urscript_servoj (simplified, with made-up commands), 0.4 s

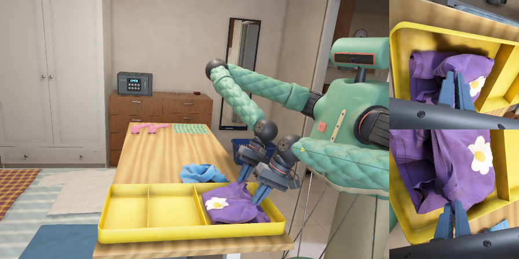R joints 107 15 -110 126 -110 70 24, 571 132 93, 38 11 -92, 93 1 38, 5. L joints 104 72 -111 142 66 -69 -17, 568 279 94, 39 -10 -92, 92 0 39, 5. Torso joints 618. Base. Camera 915 1011 546, -16 -95 -28, -99 15 7
right: servoj([1.8682, 0.2639, -1.9170, 2.1931, -1.9192, 1.2298, 0.4210])
right: rq_move(242)
left: servoj([1.8091, 1.2518, -1.9317, 2.4725, 1.1449, -1.2066, -0.2881])
left: rq_move(244)
set_torso([0.618])
set_base([0.000, 0.000, 0.0000])

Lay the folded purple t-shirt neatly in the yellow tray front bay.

right: servoj([1.8336, 0.2248, -1.9799, 2.2236, -2.0655, 1.2515, 0.5295])
left: servoj([1.7298, 1.2665, -1.9741, 2.5059, 0.9530, -1.1633, -0.2174])
set_base([0.000, 0.000, 0.0005])
